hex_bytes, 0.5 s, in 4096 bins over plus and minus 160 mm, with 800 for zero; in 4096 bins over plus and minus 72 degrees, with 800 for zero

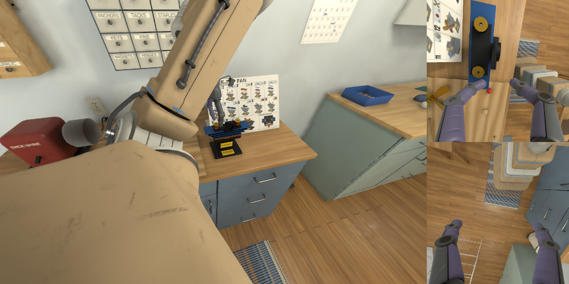R 328 264 -132, 0 100 0, -42 0 91, 126, tips 0 -74 146, 0 74 147. L 13 308 468, 17 98 -8, 40 -14 -91, 42, tips 0 30 146, 0 -29 146. Base. Head 65 42. Camera 519, 0 67 74, 100 0 0

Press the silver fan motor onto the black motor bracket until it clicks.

7FF80480080080080000080080080080080080077A8947CA7FA7F07FBA8B80080080080080280E800800800800800
